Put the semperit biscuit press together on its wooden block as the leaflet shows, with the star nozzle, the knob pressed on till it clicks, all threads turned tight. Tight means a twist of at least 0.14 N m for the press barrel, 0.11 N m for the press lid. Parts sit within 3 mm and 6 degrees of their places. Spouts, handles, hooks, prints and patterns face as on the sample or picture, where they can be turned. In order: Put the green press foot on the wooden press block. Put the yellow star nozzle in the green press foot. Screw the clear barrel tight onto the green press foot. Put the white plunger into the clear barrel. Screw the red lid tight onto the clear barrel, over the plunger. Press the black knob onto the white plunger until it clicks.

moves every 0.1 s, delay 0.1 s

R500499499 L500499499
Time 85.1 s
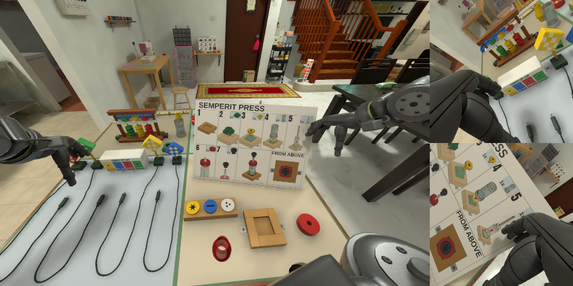C540 R579572331500600500467500594081t513490603i518589604m503590605r489590602l476588586e619541243 L410572311500600500533500406080t513510603i518411604m503410605r489410602l476412586e375525226

R500498499 L500498499
R500494499e500494500 L500494499e500494500
R500488499e500488500 L500488499e500488500
R500481499e500481500 L500481499e500481500
R500474498e500477501 L500475498e500477500
R500468498e500474501 L500469499e500473500
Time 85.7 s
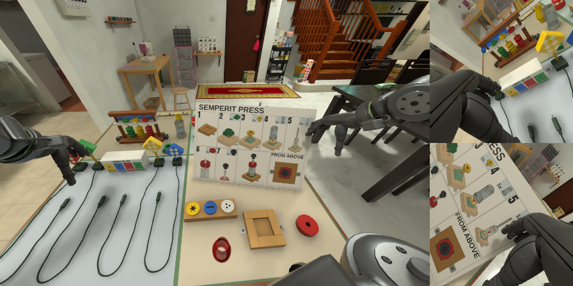C540 R579571331500600500467500594081t513490603i518589604m503590605r489590602l476588586e619540243 L411571311500600500533500406080t513510603i518411604m503410605r489410602l476412586e375524226

R499467499e500472501 L499468499e500472500
R499469499e500472501 L499469499e500471500
R500470499e500472501 L500470499e500471500
R500470499e500472501 L500470499e500471500
R500471499e500472500 L500472499e500472500
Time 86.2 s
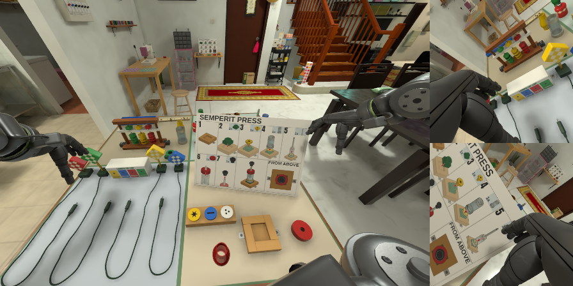C540 R579570331500600500467500594081t513490603i518589604m503590605r489590602l476588586e619540243 L410570311500600500533500406080t513510603i518411604m503410605r489410602l476412586e375523226

R500472499e500472500 L500472498e500473500
R500473499e500473500 L500473498e500473500
R500472499e500473500 L500472499e500473500
R500473499e500474500 L500473499e500473500
R500474499e500474500 L500474499e500474500
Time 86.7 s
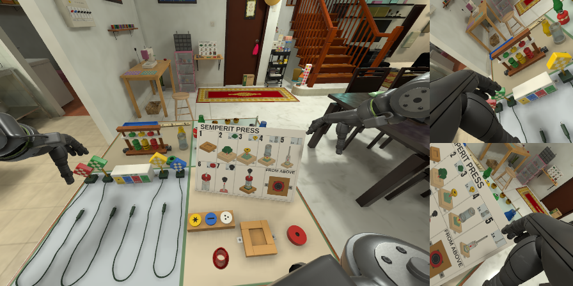C540 R579570331500600500467500594081t513490603i518589604m503590605r489590602l476588586e619541243 L411570311500600500533500406080t513510603i518411604m503410605r489410602l476412586e375524226

R500474498e500474500 L500474499e500474500
R500473498e500474500 L500473499e500474500
R499473498e500474500 L499473499e500474500
R499474499e500474500 L499474498e500474500
R500475499e500474500 L499475498e499474500
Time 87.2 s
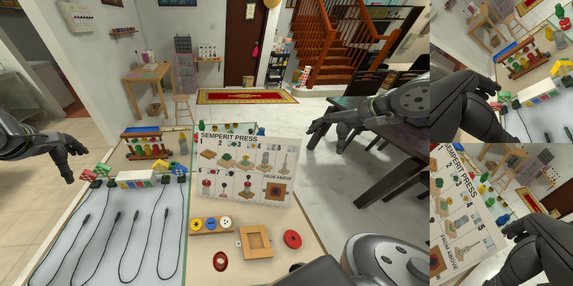C540 R579570331500600500467500594081t513490603i518589604m503590605r489590602l476588586e619540243 L410570311500600500533500406080t513510603i518411604m503410605r489410602l476412586e375523226

R500473499e500472500 L500473498e500473500
R500473499e500473500 L500473499e500473501
R500475499e500473500 L500475499e500474501
R500480499e500475499 L500481499e499476501
R500487498e500482499 L500488499e499483501
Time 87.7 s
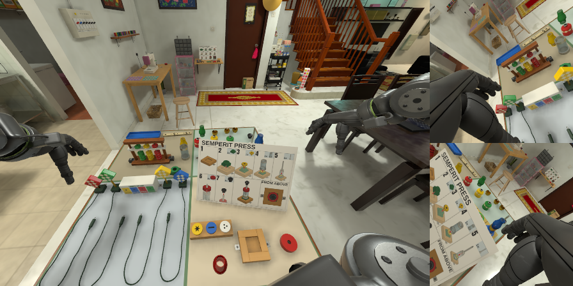C540 R579571331500600500467500594081t513490603i518589604m503590605r489590602l476588586e619540243 L410570311500600500533500406080t513510603i518411604m503410605r489410602l476412586e375524226

hold
R499497498
hold
L500498498
hold
hold
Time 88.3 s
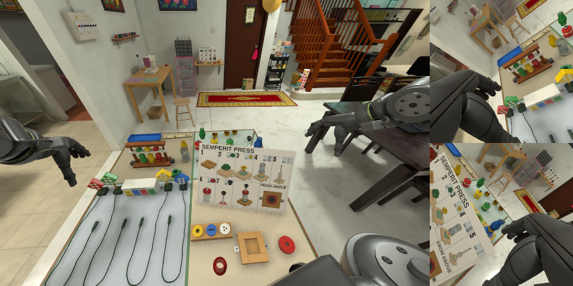C540 R579572331500600500467500594081t513490603i518589604m503590605r489590602l476588586e619542243 L410572311500600500533500406080t513510603i518411604m503410605r489410602l476412586e375525226

hold
Lr500501500
R500499499 Li501500500m501500500r500517501l501507503
Li502500500r501544490l503531505
Lm502500500r502553464l506551488
Lr502537457l505546464
Ll505522461
